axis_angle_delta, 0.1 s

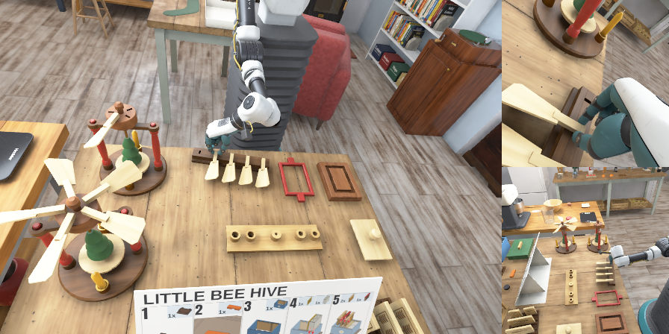R 511 -334 44, 1 0 -100, -30 -95 0, 2, tips 15 34 125, 16 58 126, 6 44 74, -10 40 66, -22 39 59. Base. Camera 1149 -485 714, -61 28 -74, 24 96 17

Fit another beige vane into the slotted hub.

position: -0.1 0.0 0.9; rotation: -0.51 -0.55 -0.67 3.0; gripper: 0.0; thumb: 0.1 0.8 -0.3; index: 0.1 -0.9 -0.4; middle: 0.0 0.0 -0.2; ring: 0.0 0.0 -0.2; little: 0.1 0.0 -0.2
base: 0.0 0.0 0.0
